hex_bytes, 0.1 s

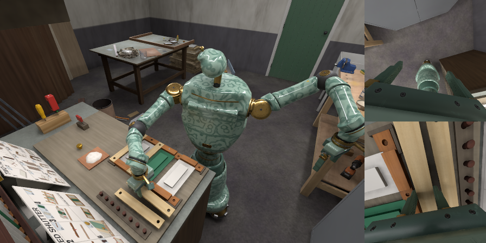R -167 761 470, 1 100 0, -60 0 -80, 39. L 629 610 512, 0 100 0, -91 0 -42, 110. Base. Camera 827, 1 61 80, 100 -1 0

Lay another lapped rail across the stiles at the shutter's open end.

86773D7C67E481E969B98800800800800800800000800800800
